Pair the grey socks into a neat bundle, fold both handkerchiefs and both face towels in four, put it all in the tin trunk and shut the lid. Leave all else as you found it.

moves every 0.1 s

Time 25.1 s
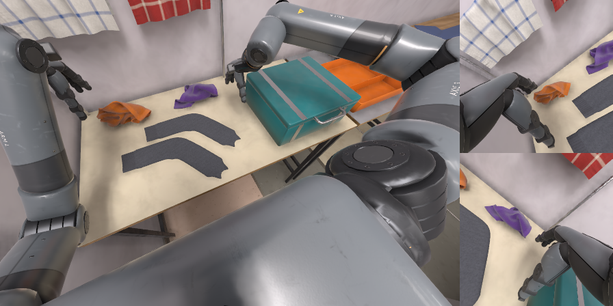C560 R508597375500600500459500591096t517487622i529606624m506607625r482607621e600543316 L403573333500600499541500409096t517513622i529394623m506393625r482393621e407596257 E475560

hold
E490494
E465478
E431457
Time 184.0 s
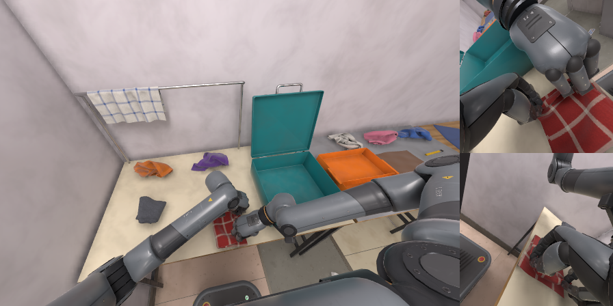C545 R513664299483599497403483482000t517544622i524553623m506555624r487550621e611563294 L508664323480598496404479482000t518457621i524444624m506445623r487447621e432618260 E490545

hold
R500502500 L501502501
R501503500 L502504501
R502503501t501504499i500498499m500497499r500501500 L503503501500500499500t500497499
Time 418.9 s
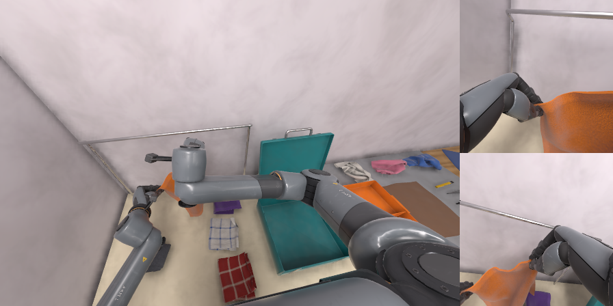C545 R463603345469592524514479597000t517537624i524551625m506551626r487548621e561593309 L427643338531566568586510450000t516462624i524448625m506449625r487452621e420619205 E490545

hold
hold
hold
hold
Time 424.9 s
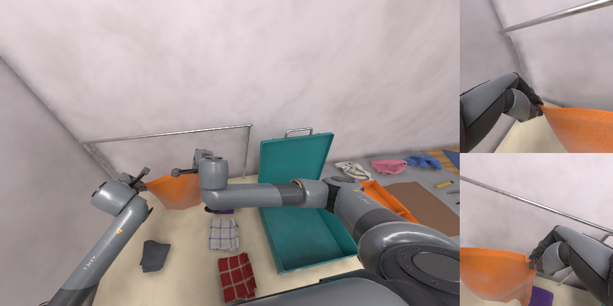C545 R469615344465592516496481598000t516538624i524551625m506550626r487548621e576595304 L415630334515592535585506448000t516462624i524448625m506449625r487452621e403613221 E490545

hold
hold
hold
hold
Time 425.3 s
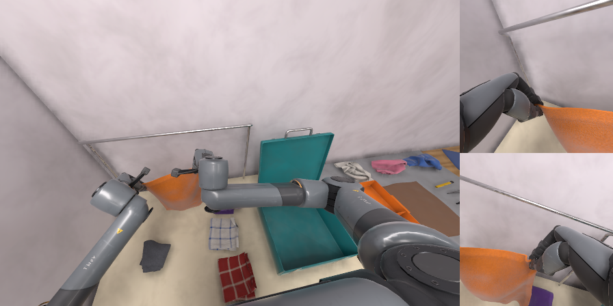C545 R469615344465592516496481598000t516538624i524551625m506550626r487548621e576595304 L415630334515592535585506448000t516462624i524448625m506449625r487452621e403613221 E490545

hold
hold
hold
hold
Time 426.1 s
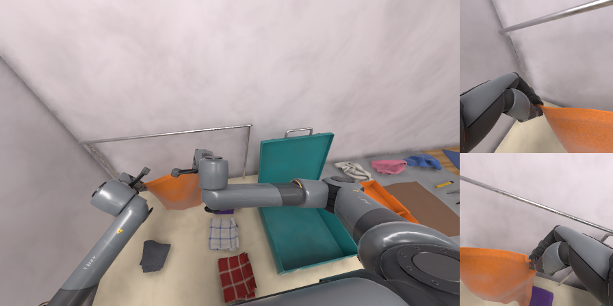C545 R469615344465592516496481598000t516538624i524551625m506550626r487548621e576595304 L415630334515592535585506448000t516462624i524448625m506449625r487452621e403613221 E490545

hold
hold
hold
Le515510499
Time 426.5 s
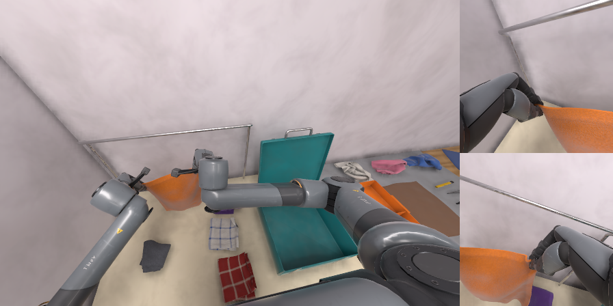C545 R469615344465592516496481598000t516538624i524551625m506550626r487548621e576595304 L415630334515592535585506448000t516462624i524448625m506449625r487452621e403613221 E490545

Le529518499
Le534519499
L500500499500500501500e534517500
R500500500 L499501499e535515501
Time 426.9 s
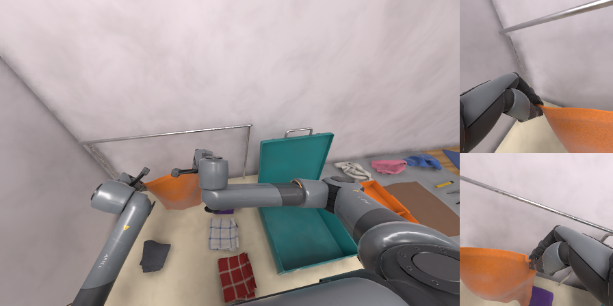C545 R469615344465592516496481598000t516538624i524551625m506550626r487548621e576595304 L415630334515592535585507448000t516462624i524448625m506449625r487452621e416621220 E490545

Le533512502
hold
Le508502501
hold
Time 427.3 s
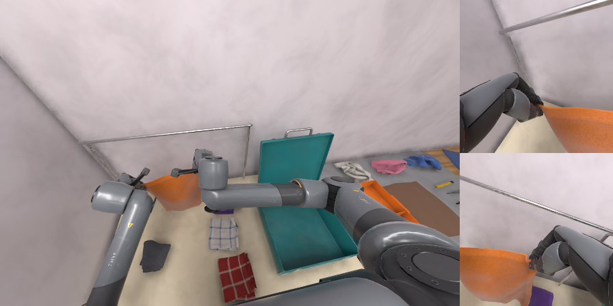C545 R469615344465592516496481598000t516538624i524551625m506550626r487548621e576595304 L415630334514592535585507448000t516462624i524448625m506449625r487452621e425624221 E490545

hold
hold
hold
hold
hold
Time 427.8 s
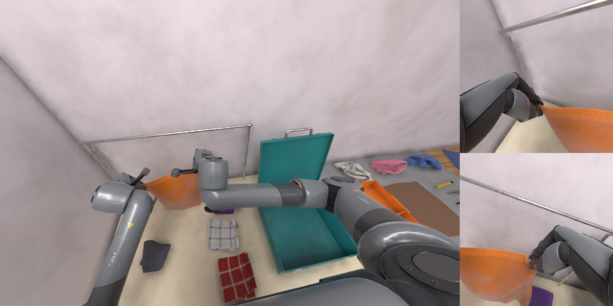C545 R469615344465592516496481598000t516538624i524551625m506550626r487548621e576595304 L415630334514592535585507448000t516462624i524448625m506449625r487452621e426624221 E490545

R501502499500498500500 L498496500497504503500
R501504499500497500500 L496493499493508507500
R501505499499497500500 L495492499492509508500
R502505499499497500500 L496492500492509508500
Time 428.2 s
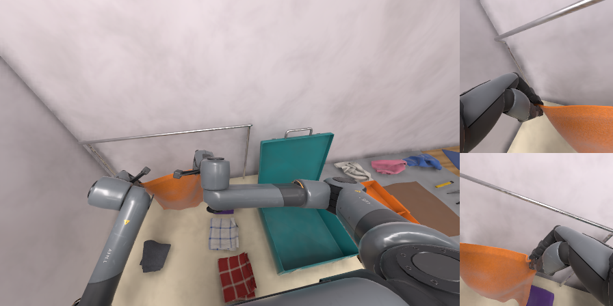C545 R470617344465592515493482598000t516538624i524551625m506550626r487548621e577595304 L414628333510596527579509440000t516462624i524448625m506449625r487452621e421623224 E490545

R502505499499497500500 L496492500492510508500
R501505499499497500500 L496492499492510508500
R501505499500497500500 L495492499493509508500
R502505499500498500500 L495492499493510508500
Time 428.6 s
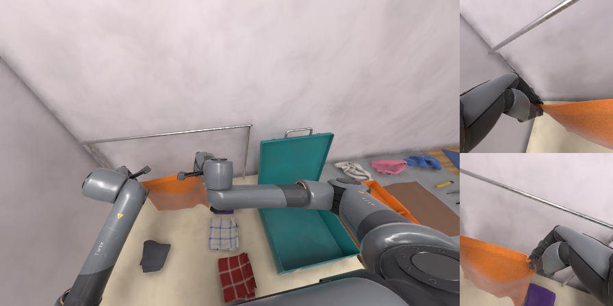C545 R470619343464592512489482598000t516538624i524551625m506550626r487548621e579595303 L411625333501599515569510428000t516462624i524448625m506449625r487452621e415620228 E490545

R501504499500498500500 L497494499496512505500
L498496499500513503500
R500501499500499500500 L498498498501513502500
R500501499500498500500 L498497498501513502500
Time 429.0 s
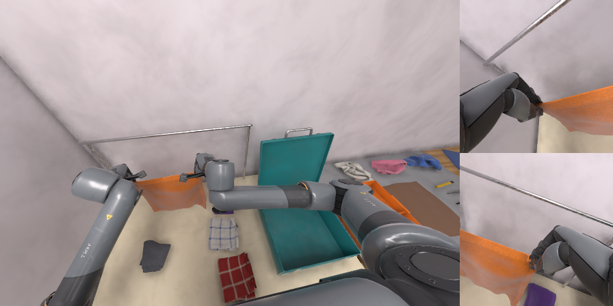C545 R470620343464592512487482598000t516538624i524551625m506550626r487548621e581595302 L410623332497599513553512416000t516461624i524448625m506449625r487452621e410618225 E490545

R501502499 L498497499501514502500
R501502500500499500500 L499497500502514502500
R500501500500499500500 L499498499502514502500
R500501500500498500500 L498498498501514502500
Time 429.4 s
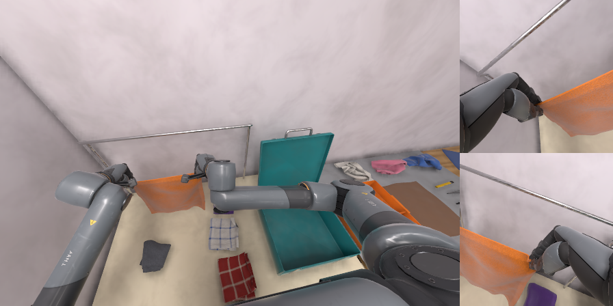C545 R470621343464592511485483597000t516538624i524551625m506550626r487548621e581595302 L410623332497599515537515408000t516461624i524448625m506449625r487452621e406616221 E490545

R500501500 L498497499501514502500e487490490
R500501500500499500500 L498497499501512502500
L499498499501508501500
R501501500
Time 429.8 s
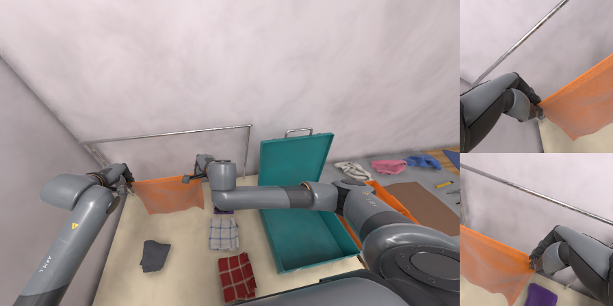C545 R470622343463593510483483597000t516538624i524551625m506550626r487548621e582595302 L409622332497599517518517403000t516461624i524448625m506449625r487452621e402612217 E490545

L500500500
hold
hold
hold
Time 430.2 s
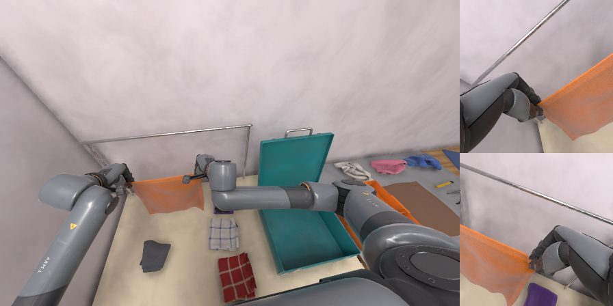C545 R470622343463592510483483597000t516538624i524551625m506550626r487548621e582595302 L409622332497598517518517403000t516461624i524448625m506449625r487452621e402612217 E490545

hold
hold
hold
hold
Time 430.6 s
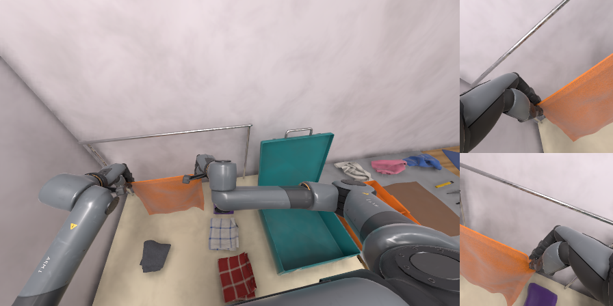C545 R471622343463592510483483597000t516538624i524551625m506550626r487548621e582595302 L409622332497598517518517403000t516461624i524448625m506449625r487452621e402612217 E490545

hold
hold
hold
R501503496498500500500 L501504497498500500500
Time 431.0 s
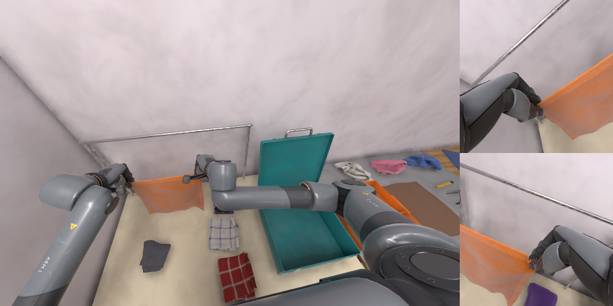C545 R471622342463593510483483597000t516538624i524551625m506550626r487548621e582595302 L409622332497599517518517403000t516461624i524448625m506449625r487452621e402612217 E490545

R501507493496500500500 L501508493496500500500
R502510492495500499500 L501510491495500499500
R502510491495499499500 L502509492495500499500
R501509491495499499500 L501509492496500499500
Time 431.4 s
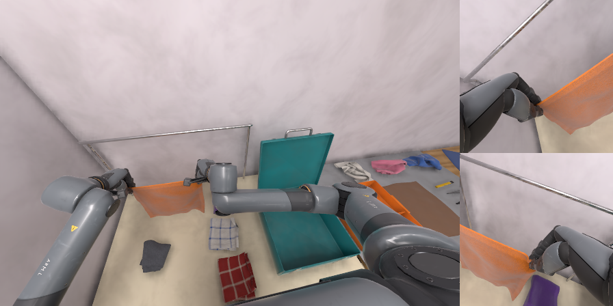C545 R471626339464593503482490598000t516538624i524551625m506550626r487548621e582596301 L410626328498600510518510402000t516461624i524448625m506449625r487452621e402612216 E490545

R501509493496500499500 L501509493496500499500
R501509497e500500500 L501509496
R500510501499500500500 L500509500
R500509503 L500510503
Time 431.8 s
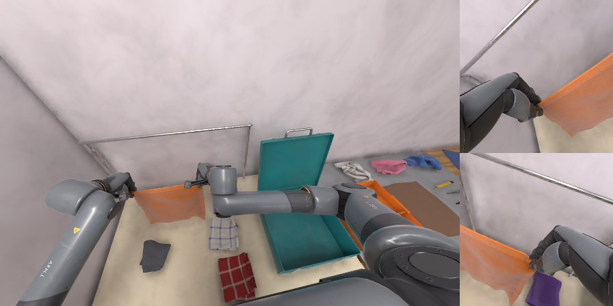C545 R471629338465594500482493598000t516538624i524551625m506550626r487548621e583596300 L410629326499600507518507402000t516461624i524448625m506449625r487452621e402612215 E490545

R500509503 L500509504
R499509506 L499509507
R498509510501500500500 L497509510501500500500
R498509512502500500500 L497509512502500500500
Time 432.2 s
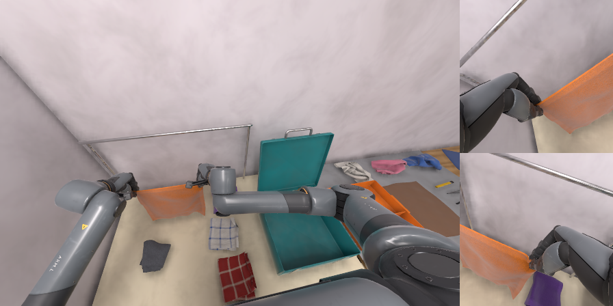C545 R471634341465594501482492598000t516538624i524551625m506550626r487548621e582597300 L409634330499600508518508402000t516461624i524448625m506449625r487452621e403613216 E490545

R497509513502500500500 L498509513
R498509513 L498509513502500501500
R498509512502500501500 L498509512
R498510512 L498510511502500500500
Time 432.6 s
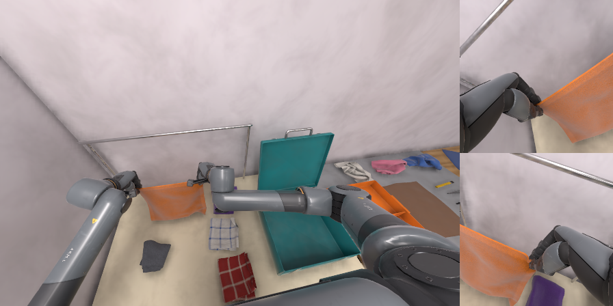C545 R470637346464593503482490598000t516538624i524551625m506550626r487548621e580598300 L408638335498600510518510402000t516461624i524448625m506449625r487452621e404614220 E490545

R498512511e496500502 L498511511
R498512511501500500500 L498512511501500500500
R498512511502500500500 L498512511
R498512511 L498512511502500501500
